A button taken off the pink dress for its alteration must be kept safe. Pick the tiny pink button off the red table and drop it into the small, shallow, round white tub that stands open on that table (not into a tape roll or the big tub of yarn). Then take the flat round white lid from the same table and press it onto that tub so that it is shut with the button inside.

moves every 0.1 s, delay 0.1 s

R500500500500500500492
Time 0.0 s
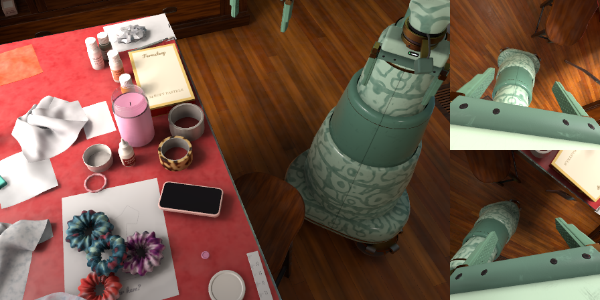C553 R516647449499600500411499545110e496560510 L584652399500600500411500545110e654604419

R499500493
R497499482500500500492
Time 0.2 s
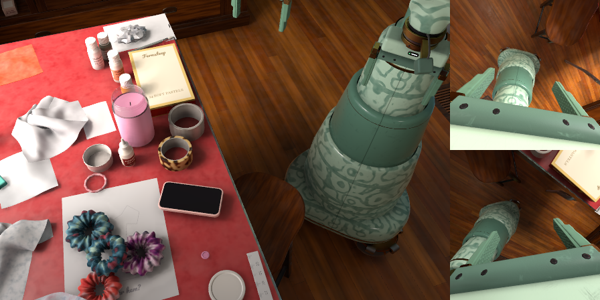C553 R516647448499600500411499545102e496561509 L584652399500600500411500545110e654604419

R495499469
R493500458499500500492
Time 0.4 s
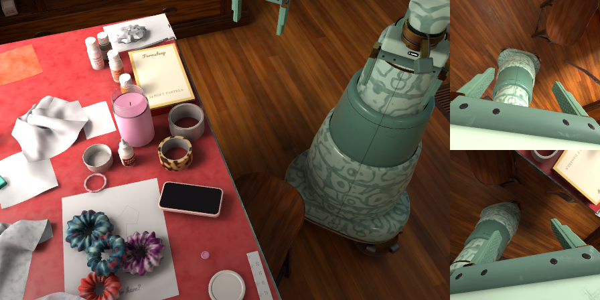C553 R515646441499600500411499545094e497565506 L584652399500600500411500545110e654604419

R493500452
R492499449499500501492
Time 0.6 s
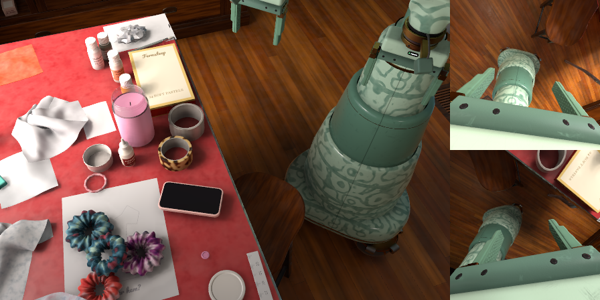C553 R513647431500600500411500545086e499571499 L584652399500600500411500545110e654604419

R492499448
R492499448499500501492
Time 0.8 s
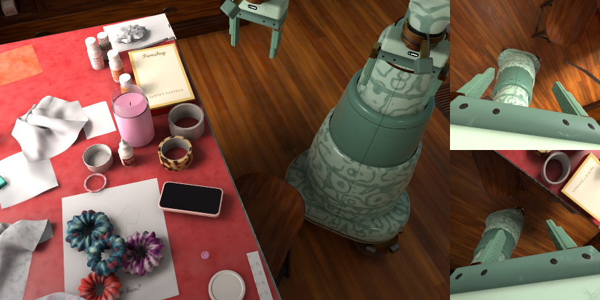C553 R511647420499600499411500545078e501576490 L584652399500600500411500545110e654604419

R492499448
R491499448499501501492
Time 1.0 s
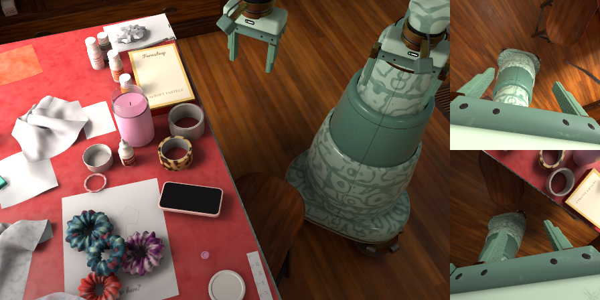C553 R510647409499600499411500545070e503579480 L584652399500600500411500545110e654604419

R492499448
R492500448499500501492
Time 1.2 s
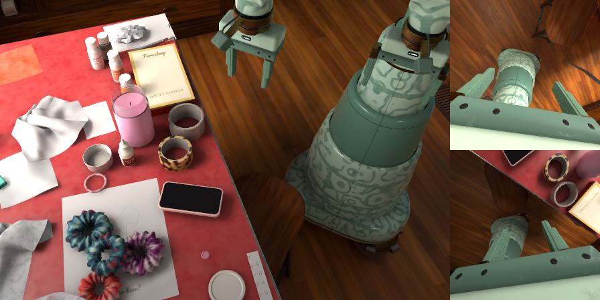C553 R508646397499600499411500546062e506580469 L584652399500600500411500545110e654604419

R492500450498500501500
R492499454498500501492
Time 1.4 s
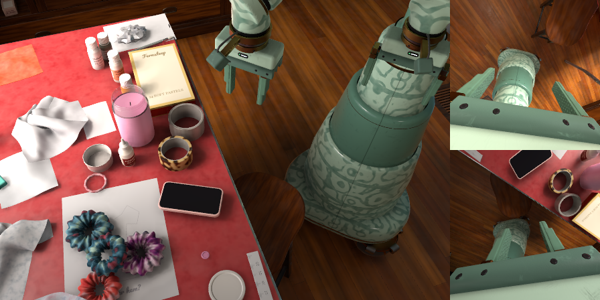C553 R506647386499600498411500546054e510580458 L584652399500600500411500545110e654604419

R493499460
R494500466
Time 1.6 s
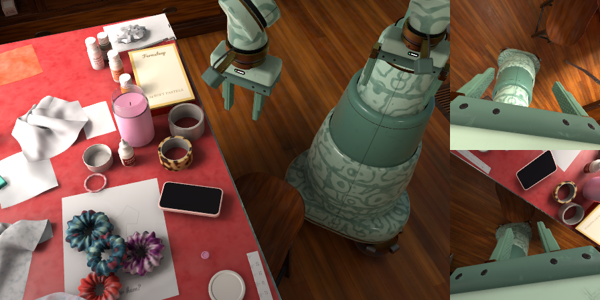C553 R505646377499600498411500546046e514578449 L584652399500600500411500545110e654604419

R495500473
R496499480
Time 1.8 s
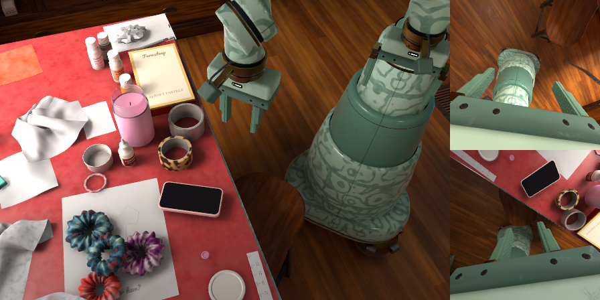C553 R504646371499600498411500546046e517576441 L584652399500600500411500545110e654604419

R497500488
hold
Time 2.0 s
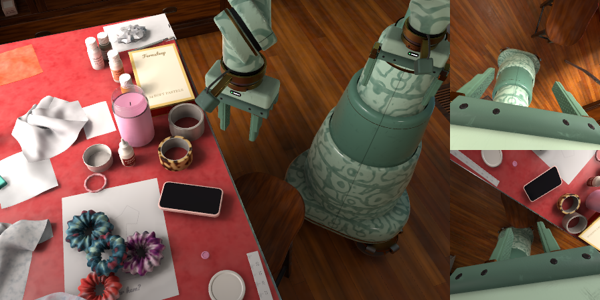C553 R503646368499600497411500546046e519574438 L584652399500600500411500545110e654604419

hold
hold
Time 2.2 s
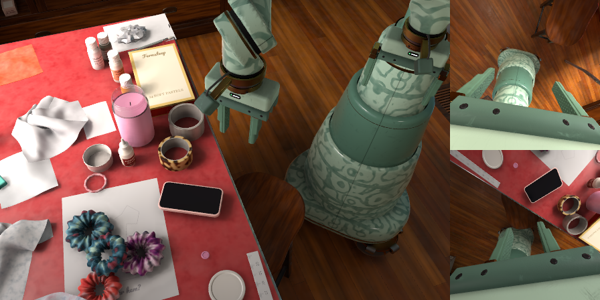C553 R503646368498600497411500546046e519574438 L584652399500600500411500545110e654604419

hold
R500499500
L501501500
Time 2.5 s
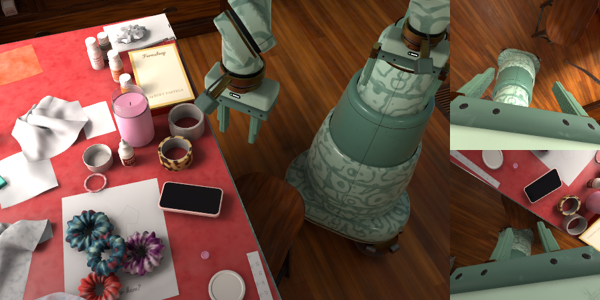C553 R503646368498600497411500546046e519574438 L584652399500600500411500545110e654604419

L500502500
Re498505501 L500503501e500505500
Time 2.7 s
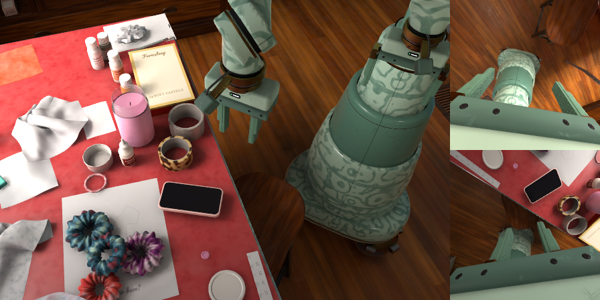C553 R503646368498600497411500546046e519574438 L584653399500600500411500545110e654604419

L500505501e500508501
R500500500 L501506500e500508501
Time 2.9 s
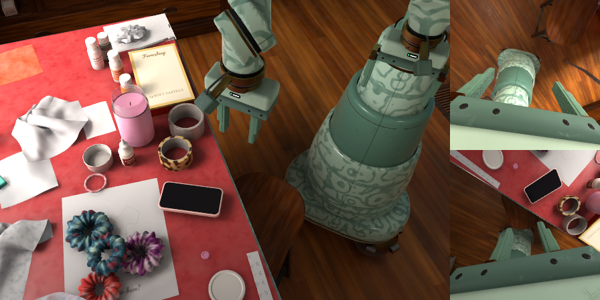C553 R503647368498600497411500546046e518576438 L584654399500600500411500545110e654605419

Re497506502 L500506500e500507500
Re496508502 L500508500e500509500
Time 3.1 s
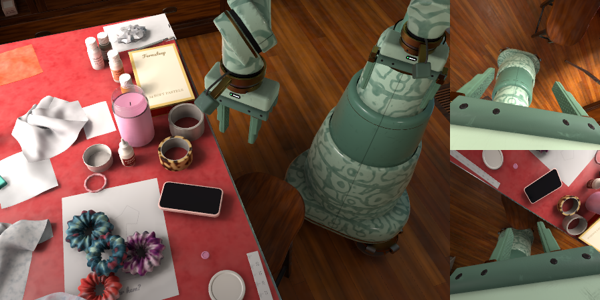C553 R503646368498600497411500546046e518577439 L584655399500600500411500545110e654607419

Re495509503 L500510500e500511500
R500499500e495510502 L500511500e500512500
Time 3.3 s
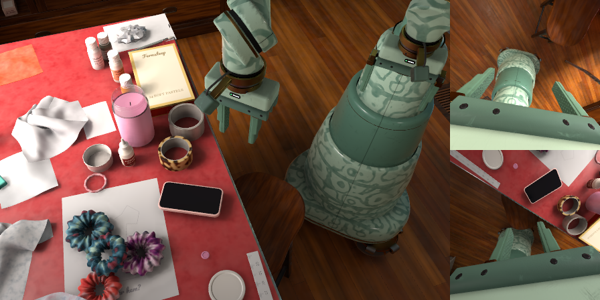C553 R503646368498600497411500546046e516579439 L584658399500600500411500545110e654609419

Re495511502 L500512501e500512500
Re495511502 L500513500e500513500
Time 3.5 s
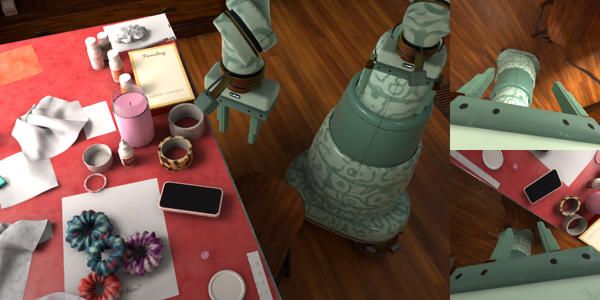C553 R503646368498600497411500546046e515582440 L584660399500600500411500545110e654612419

Re494512502 L501514500e500515500
Re494513502 L501515500e500516500
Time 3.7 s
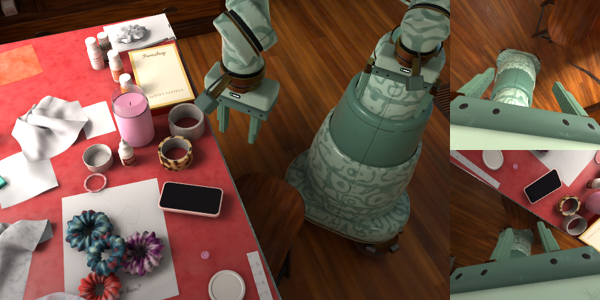C553 R503646368498600497411500546046e514584440 L584664399500600500411500545110e654615419

Re494514502 L500516501e500517500
Re494514501 L500517500e500518500
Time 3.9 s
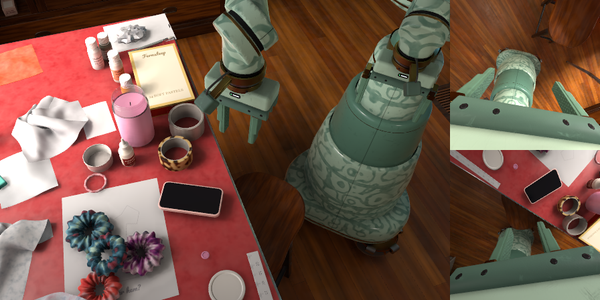C553 R503646368498600497411500546046e513587441 L584667399500600500411500545110e654619419

Re494514501 L500517500e500519500
Re493515500 L500518500e500520500
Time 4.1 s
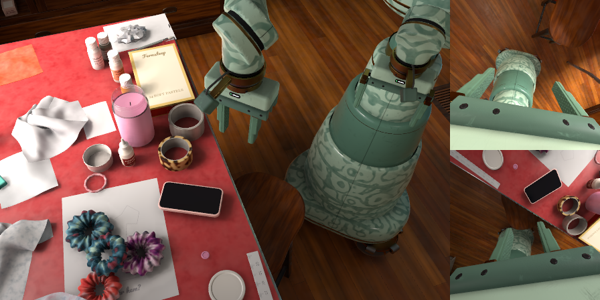C553 R503646368498600497411500546046e511590441 L584671399500600500411500545110e654623419

R500499500e493515500 L500519501e500520500
Re493515500 L500520501e500521500
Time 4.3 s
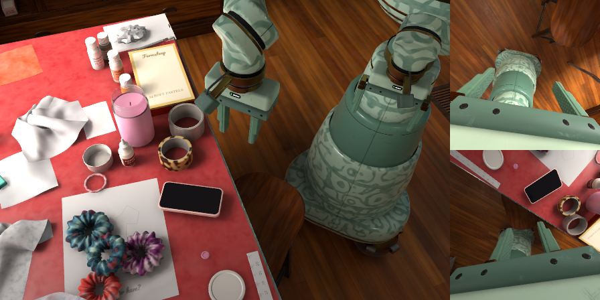C553 R503646368498600497411500546046e510594441 L584675399500600500411500545110e654627419

Re493515499 L500521500e500521500
Re493515499 L501522500e500522500
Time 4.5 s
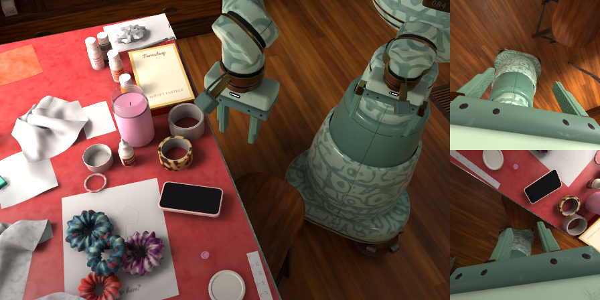C553 R503646368498600497411500546046e508597441 L584680399500600500411500545110e654632419

Re492514499 L501522500e500522499
R500499501e492514498 L500522500e500522499
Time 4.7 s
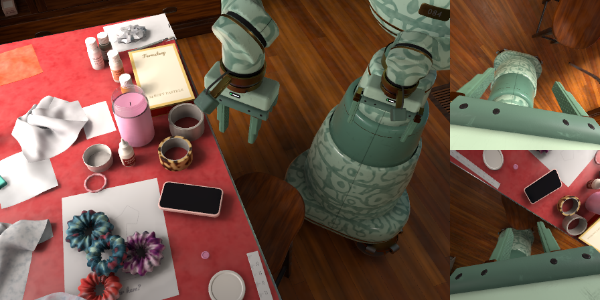C553 R503646368498600497411500546046e507600441 L584685399500600500411500545110e654637418

Re492513498 L500522500e500522499
Re492513497 L500523501e500522499
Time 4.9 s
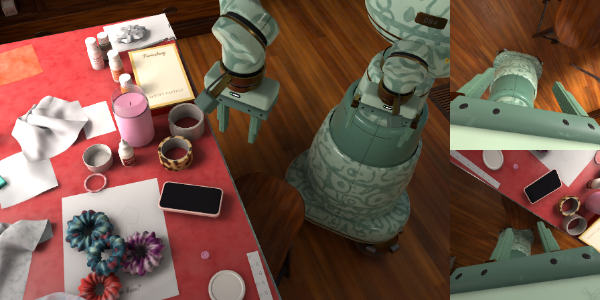C553 R503646368498600497411500546046e505603441 L584690399500600500411500545110e654641418

Re492512497 L500523501e501522499
Re492511497 L500523500e500522498
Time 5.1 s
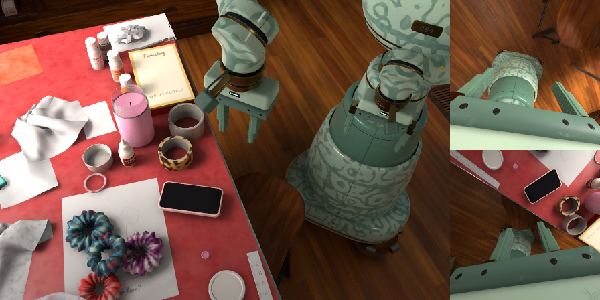C553 R503646368498600497411500546046e503606440 L584695399500600500411500545110e654646418

Re492511497 L500522500e500522499
R500500500e492510496 L501521500e500522500
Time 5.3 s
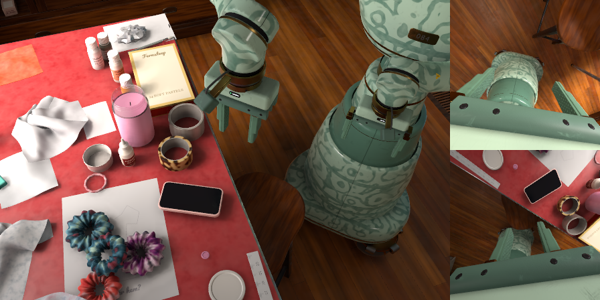C553 R503646368498600497411500546046e501608439 L584700399500600500411500545110e654651418

Re491509496 L501520500e500522499
Re491509497 L501521500e500522499
